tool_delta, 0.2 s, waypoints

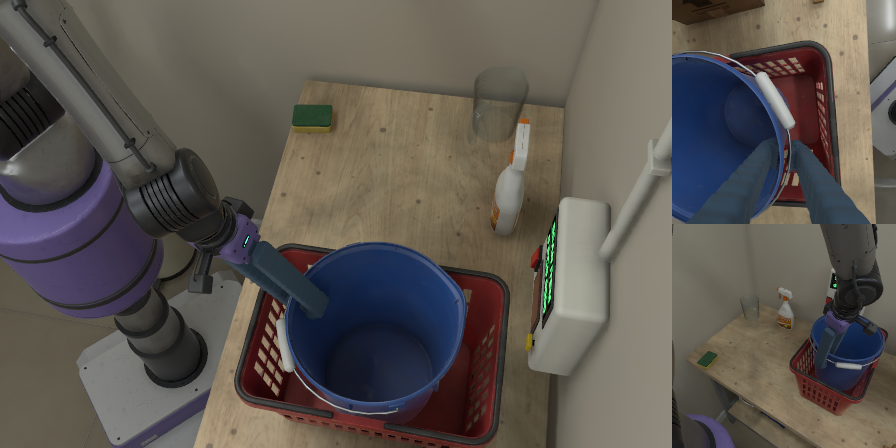R -130 1052 486, 27 96 10, -88 20 43, 12. Camera 1318, -6 86 51, 100 7 0

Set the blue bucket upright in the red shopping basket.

R501506522501500500488
